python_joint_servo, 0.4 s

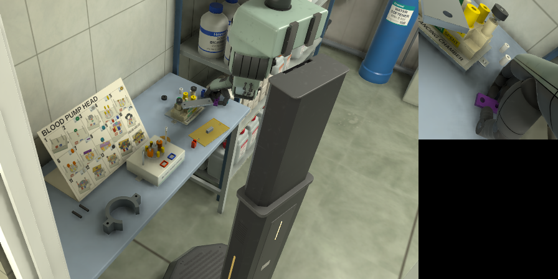R joints 51 39 35 40 -70 -91, 561 -395 -2, 2 1 -100, 89 45 2, 8, tips 22 36 129, 24 74 131, 8 52 89, -13 48 80. Torso joints 784. Base. Camera -557 807 1257, 50 -54 -68, -66 -74 10
arm.servo_j([0.898, 0.675, 0.613, 0.702, -1.218, -1.591])
arm.gripper.move(0.008)
arm.move_thumb(0.022, 0.036, 0.129)
arm.move_index(0.024, 0.074, 0.131)
arm.move_middle(0.008, 0.052, 0.089)
arm.move_ring(-0.013, 0.048, 0.080)
torso.move(0.784)
base.move(0.000, 0.000, 0.000)

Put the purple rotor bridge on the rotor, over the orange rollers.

arm.servo_j([0.897, 0.676, 0.603, 0.703, -1.213, -1.595])
arm.gripper.move(0.000)
arm.move_thumb(0.023, 0.040, 0.127)
arm.move_index(0.025, 0.070, 0.128)
arm.move_middle(0.008, 0.052, 0.084)
arm.move_ring(-0.013, 0.048, 0.075)
